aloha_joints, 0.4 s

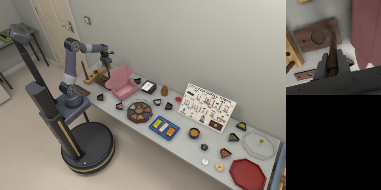R joints 1 32 86 0 62 -2, 511 -13 265, 0 -1 -100, 1 -100 1, 19. Torso joints 513. Base. Camera -489 -1210 1476, 54 42 -73, 58 -81 -4
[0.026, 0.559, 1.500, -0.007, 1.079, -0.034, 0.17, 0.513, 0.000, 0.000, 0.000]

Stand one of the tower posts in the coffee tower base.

[0.024, 0.587, 1.518, -0.008, 1.032, -0.031, 0.01, 0.513, 0.000, 0.000, 0.000]
